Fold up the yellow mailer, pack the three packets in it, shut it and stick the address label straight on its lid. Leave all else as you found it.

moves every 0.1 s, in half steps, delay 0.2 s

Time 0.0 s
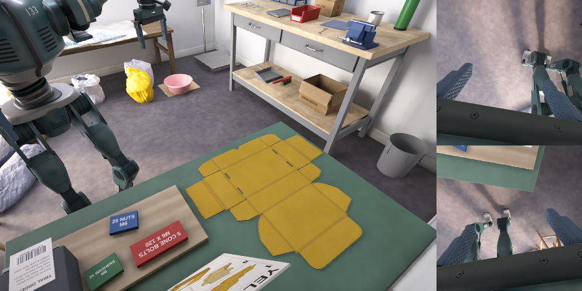C542 R380581336499600501442500419110e306536328 L434584500499600500442500419110e396531565

hold
B500501500
B502503499
B503505497
B505508496
B507511495
B509514494
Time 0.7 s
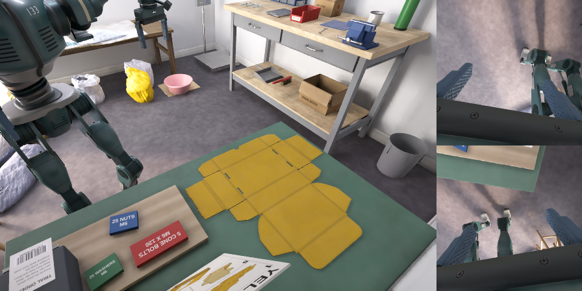C542 R381581337499600501441500419110e307536329 L435584500499600500441500419110e399531566

B510517492
B511520491
B512522490
B514524489
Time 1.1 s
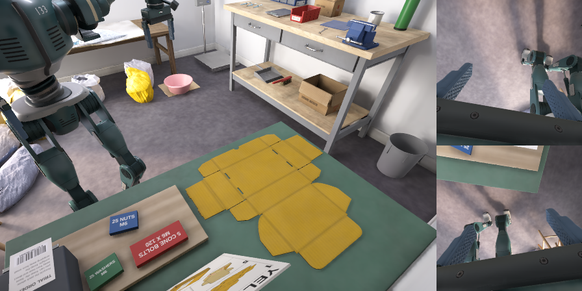C542 R385581338499600501440500420110e310536332 L442584501499600500440500420110e406531567

B516526488
B517528487
B518530487
B519531486
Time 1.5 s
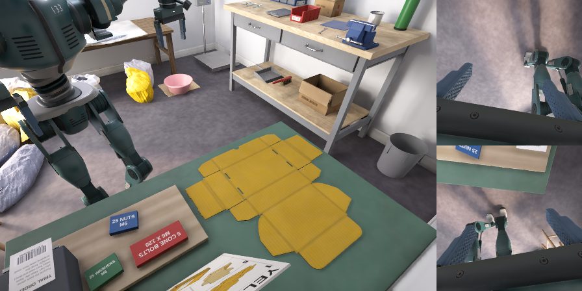C542 R391581341499600501438500422110e317536337 L454584502499600500438500422110e420531569

B520533485
B520535484
B521536483
B522537483
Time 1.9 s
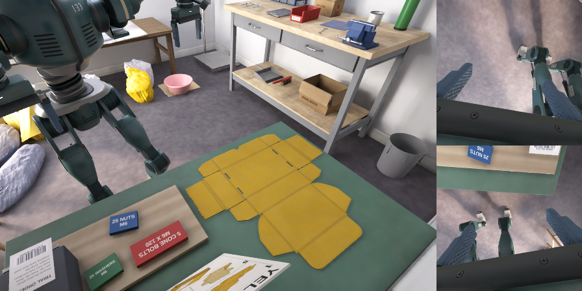C542 R401581344499600501434500425110e326536343 L470584502499600500434500425110e439531571

B523538482
B524539482
B524540482
B524540482
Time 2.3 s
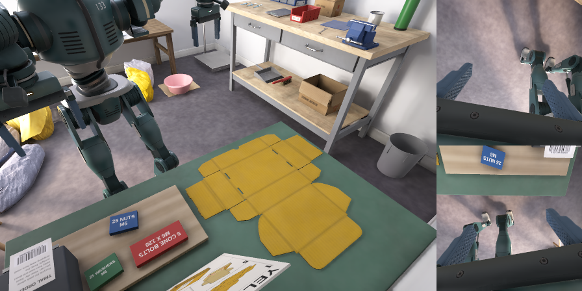C542 R412581348499600501430500428110e338536351 L490584502499600500430500428110e462531572

B524539482
B524539482
B523539482
B523539482
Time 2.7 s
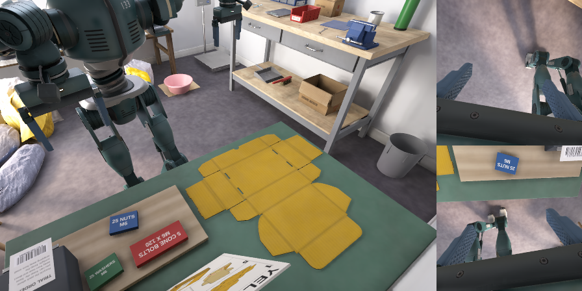C542 R425581351499600501427500432110e350536358 L511584501499600500427500432110e487531572

B523538482
B523537483
B522536484
B521535484
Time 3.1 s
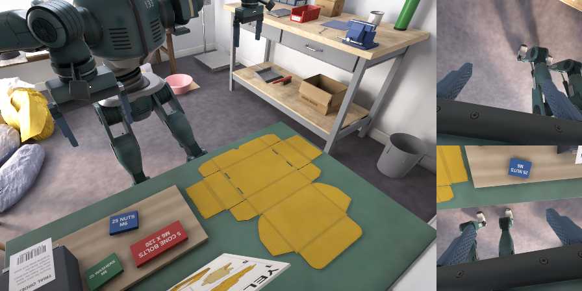C542 R438581354499600501423500437110e366536365 L533584498499600500423500437110e517531570

B520534484
B519532485
B518530486
B517528487
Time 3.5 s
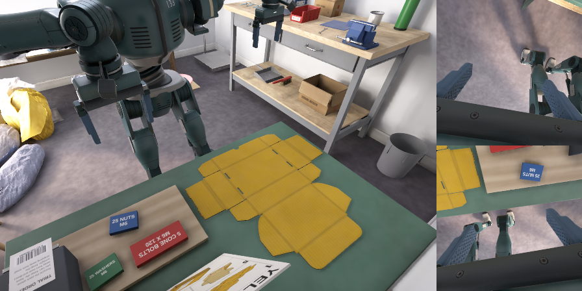C542 R448581355499600501420500440110e375536369 L549584495499600501420500440110e533531568

B515527488
B514524489
B513522490
B511519492
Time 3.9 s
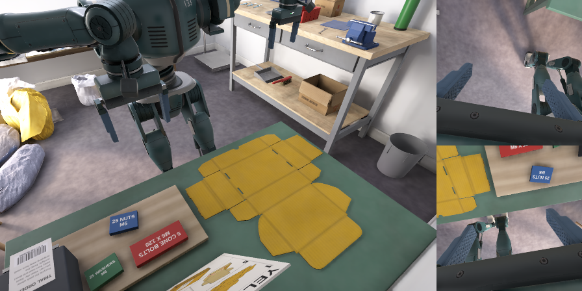C542 R457581356499600501418500443110e385536373 L564584491499600501418500443110e550531566

B510517493
B508514494
B507511494
B505509496
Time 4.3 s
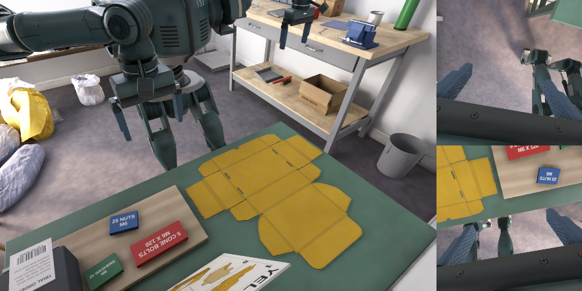C542 R464581356499600501416500445110e392536375 L574584489499600501416500445110e562531563

B503506497
B502503499
hold
hold
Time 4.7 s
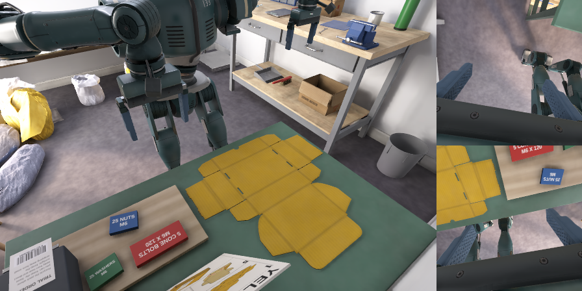C542 R467581356499600501415500447110e395536376 L578584488499600501415500447110e568531562

hold
hold
hold
hold
R500504500 L500504500
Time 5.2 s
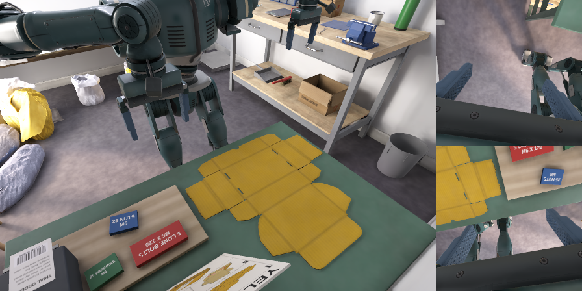C542 R467581356500600501415500447110e395536376 L578584488499600501415500447110e568531562

R500512500e500514500 L500514500e500514500
R500528500e500528500 L500526500e500528500
R500540500e500540500 L500538500e500540500
R500550500e500546500 L500550500e500542500
R500552500e499546498 L500554500e500542500
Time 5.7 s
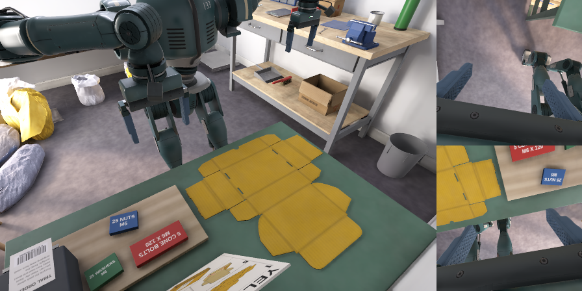C542 R467585356500600501415500447110e395539376 L578587488499600501415500447110e568534562

R500542500e500540500 L500542500e500538500
R500538500e500538500 L500538500e500538500
R500538500e500538500 L500538500e500538500
R500536500e500538500 L500536500e500540500
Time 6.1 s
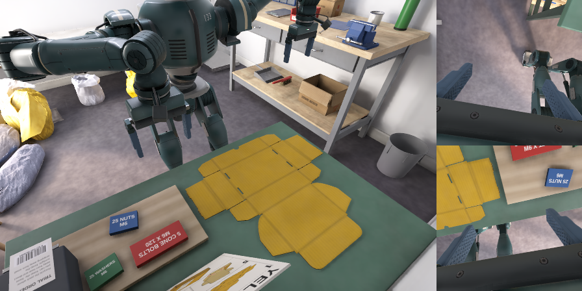C542 R467596356499600501415500447110e395551376 L578598487499600501415500447110e568545562

R500538500e500540500 L500538500e500540500
R500538500e500540500 L500540500e500540500
R500540500e500538500 L500540500e500540500
R500538500e500538500 L500538500e500540500
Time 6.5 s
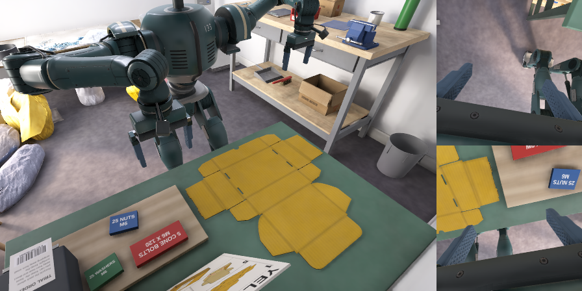C542 R467603356500600501415500447110e395557376 L578605487499600500415500447110e568551562

R500538500e500538500 L500536500e500540500
R500532500e501536502 L500530500e500540500
R500518500e501526502 L500520500e500532500
hold
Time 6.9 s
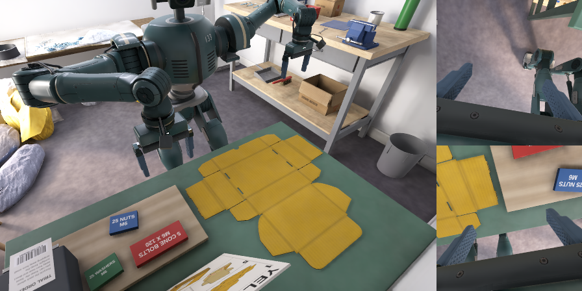C542 R467612356500600501415500447110e395566376 L578614487499600501415500447110e568560562

R500500500 L500500500
hold
hold
hold
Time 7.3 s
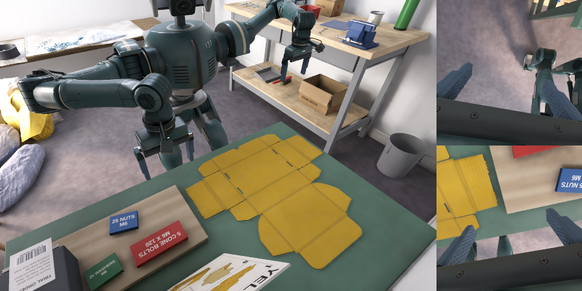C542 R467614356500600501415500447110e395569376 L578616488499600501416500447110e568564562

hold
Le508522501
Le514536499
Le514536499
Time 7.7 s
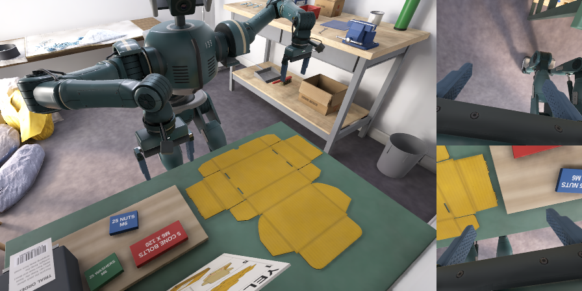C542 R467614356500600501415500447110e395569376 L578616488499600501416500447110e568564562

Le510526500
hold
hold
R529508533499530498460 L485506449497502510460
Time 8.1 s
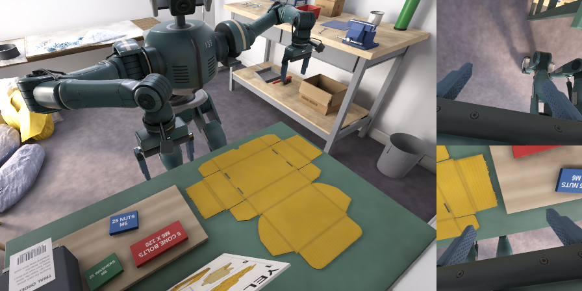C542 R467614356500600501415500447110e395569376 L578616487500600500415500447110e571571562

R561516566499560496500 L470508395494504519460
R575520579499570496500 L468512372492504523460
R571520577499570496500 L466512373491504524460e568606360
R567518575499572496500e558482494 L465510375489504523460e540574366
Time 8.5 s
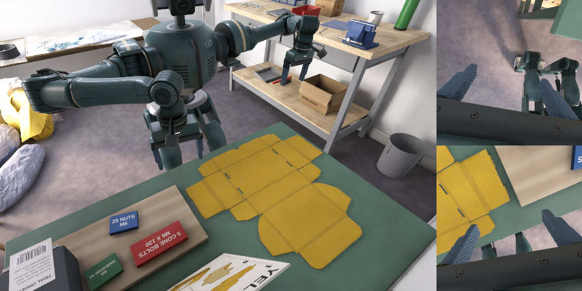C542 R475616365501600500404501472093e398568375 L574617473491600498415491448093e581580551

R567518575499572496500e564478495 L465508375489504523460e526544377
R567518575499572496500e569480499 L465510375491504524460e514522391
R567518575501572494500e574482503 L466510373489504523460e504518395
R567520570501570494500 L466510373489504523460e496524394
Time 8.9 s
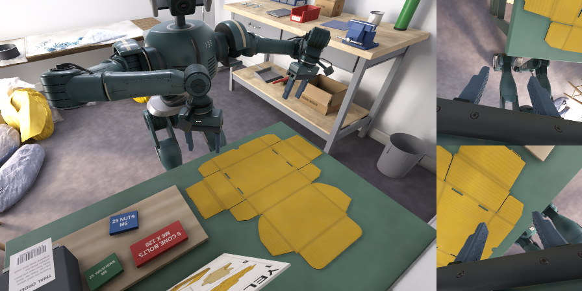C542 R490620381503600497403503524070e411565374 L567619446473596492417473452057e592598522

R565522564499564496500 L466510373489504523460
R557530550499554496500 L467510375488504521466
R548538534499544496500 L467510375488504521500
R544554520502538496500 L468510372489504523500
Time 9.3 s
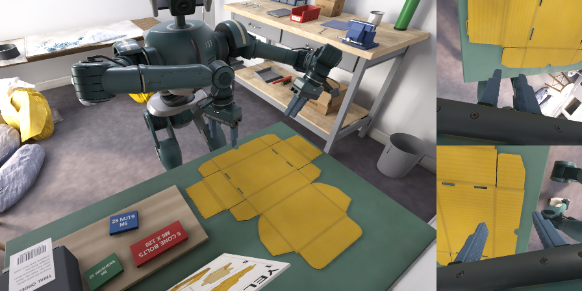C542 R505626397503600494429506570070e432561376 L558621416455589488422455457016e590603492

R542564509502532496500 L469510374489504523500
R526546501502518499500 L470512378488502521500
R509516498500506500500 L467514385490502520500
R500500500 L465522402492502516500
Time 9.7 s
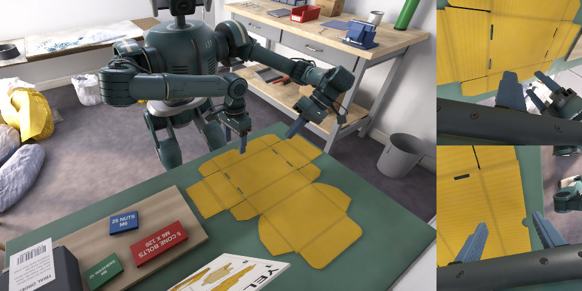C542 R513637400503600494447507584070e442566377 L550624390441579484429440463000e581605470

L463536420493500510500
L462552441
L459558458
L473540477
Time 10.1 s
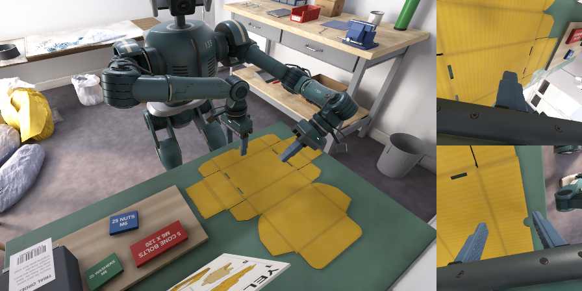C542 R513637400503600494447507585070e442566377 L542629374434573483435433466000e572605458

hold
hold
L501500502498500501500
hold
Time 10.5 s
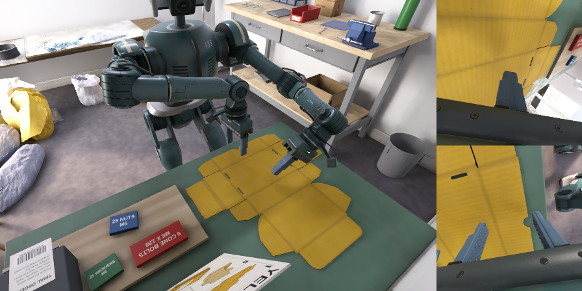C542 R513637400503600494447507584070e442566377 L538636370434573482435433466000e567607454

R500504500500500500490 L500504500500500500500
R495526504 L496522501
R492548506 L490540503
R494546505 L491542502
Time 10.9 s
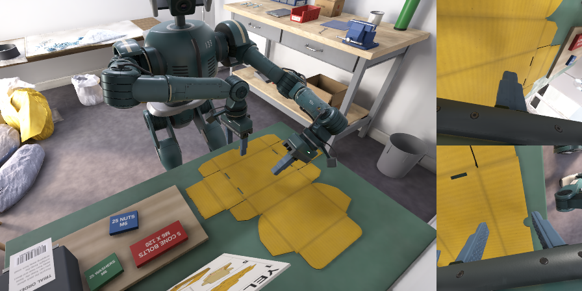C542 R513638400503600494447507584063e442566377 L537636370434573481435432466000e567608455

R497530502 L498532501
R501514502 L500516500
hold
hold
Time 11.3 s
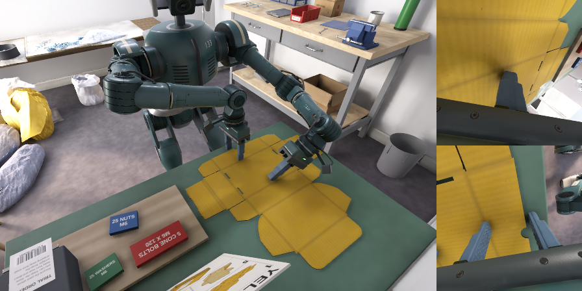C542 R512645401503600494447507584059e443570376 L536643370434572481435432467000e567611455

R500514500499500498500 L500518500
L498524501
R505510494 L498528504
R509506488 L496528505
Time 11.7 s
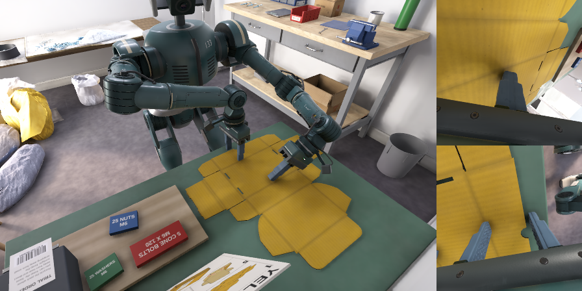C542 R512645401503600495447506584059e443570376 L536643370434572481435431467000e567611455

R511504482
R513502478
R510500483
R509494486
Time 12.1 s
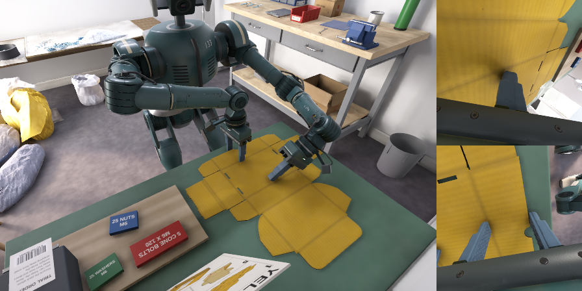C542 R513645399503600495447505584062e443571376 L536643370433572480435431468000e567612456

R509490486
R509486486e500484503
R511484484
R511482484
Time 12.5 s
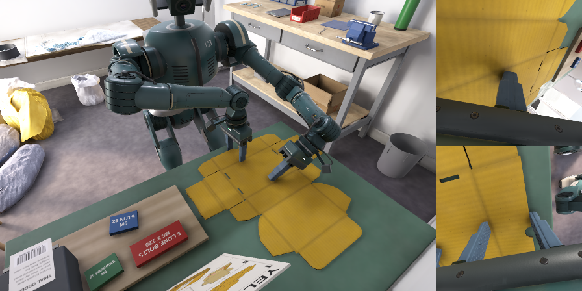C542 R513643399502600496446505584062e443570376 L536643370433572479435431468000e567612456

R511482484
R511482484
R511486484
hold
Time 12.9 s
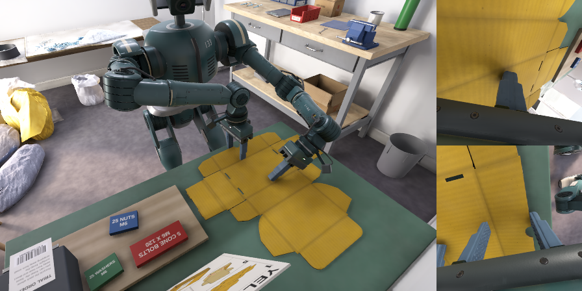C542 R513641399502600495446505584063e443568376 L536643370434572479435431468000e567612456

hold
hold
R511488482
R513482481
R503486498
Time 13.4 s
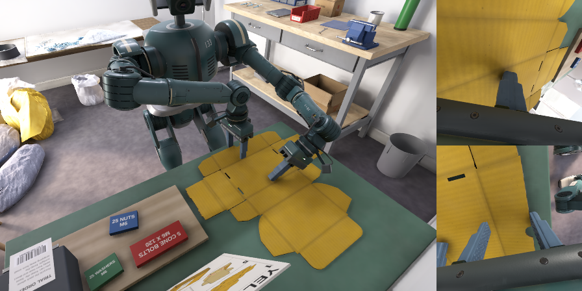C542 R513640398502600496446505584063e443568376 L536643370434572479435431468000e567612456

R492498513
R490516517494500495500
R494530509492500493500
R502528499488500491500
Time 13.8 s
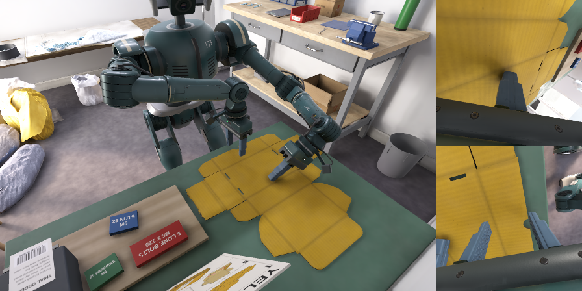C542 R512638400504600494447507584060e442566376 L536643370433572479436431468000e567612456

R504516492482500489500
R507502490478500487500
R509492488475500483500
R506482491473500483500
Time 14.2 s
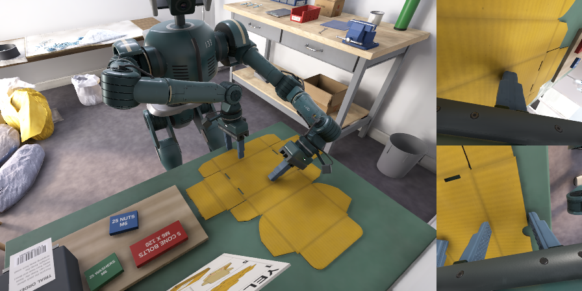C542 R512643400511598483448520583060e442567376 L536643370433572479436431468000e567612456

R506474491471500481500e505466514
R508468487471500481500
R506466491474500485500
R508466487484500492500
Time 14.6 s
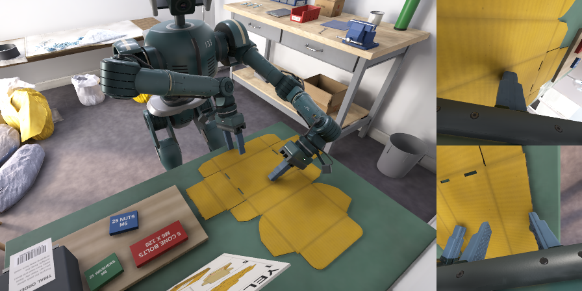C542 R514638398525589462452546575060e443560379 L536643370433572479436431468000e567612456

R511468482
R514474475
R517482473
R520490470500500500500
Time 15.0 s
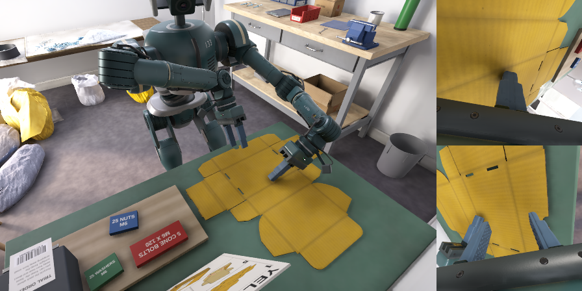C542 R515631395528585455454553571060e442557380 L536643370433572479436431468000e567612456

R521494465
R521498465
R519502466
R521510467
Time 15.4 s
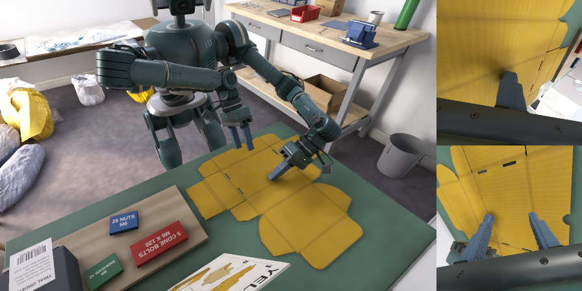C542 R519629389528585455454553571060e441557380 L536643370433572479436431468000e567612456

R519516469
R519520471
R517522475
R509516486
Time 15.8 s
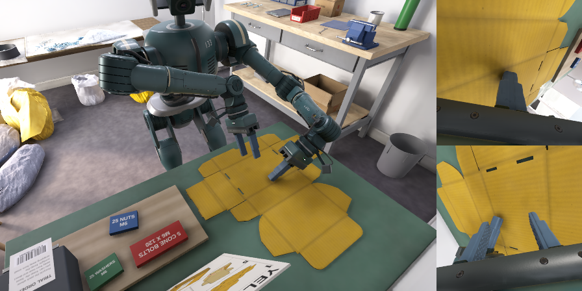C542 R524631382528585455454553571060e442559379 L536643370433572479436431468000e567612456

R499504498500500500460
R473484527502498499460e478478501
R448466554504494499460e458466501
R429462562506488501460e439466498
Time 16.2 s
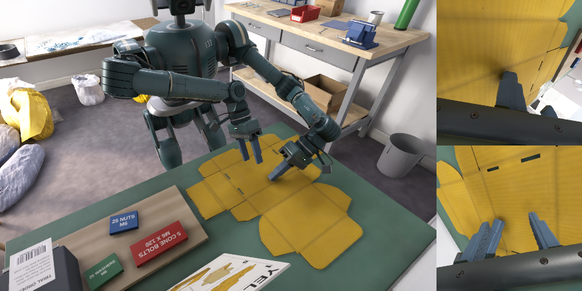C542 R523632382529585456454553571050e441560378 L536643370433572479436431468000e567612456

R420474554506482505460e429476495
R410492536504472509467e411488491
R403510517503462510500e393504490
R408530496499458513500
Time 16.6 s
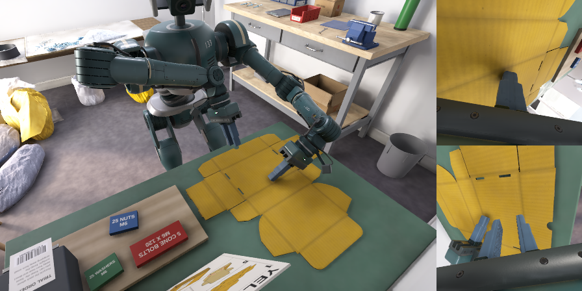C542 R509626393532587462446550568019e431555378 L536643370433572479436431468000e567612456

R422546478495454514500
R443562460493452515500
R462568448492456513500
R478546464494474509500
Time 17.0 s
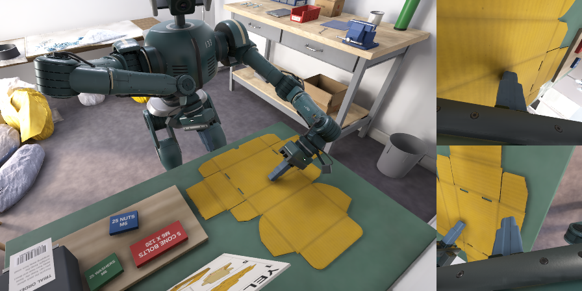C542 R490633391535589471423545545000e409559376 L536643370433572479436431468000e567612456

R492518486498490504500
hold
hold
hold
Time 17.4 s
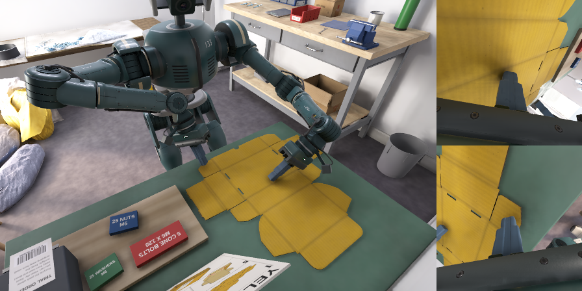C542 R486641385535590474414542530000e400565376 L536643370433572479436431468000e567612456

hold
R503500498
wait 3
R500458497
R503418500501502502540e484454519
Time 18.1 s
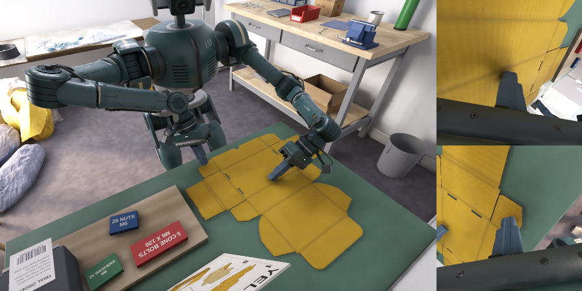C542 R487640385535590474414542530000e400565376 L536643370433572479436431468000e567612456

R513410508505508504540e504446519
R526430515509518506540e536450511
R541464525516528508540e570458503
R553494531521536512539
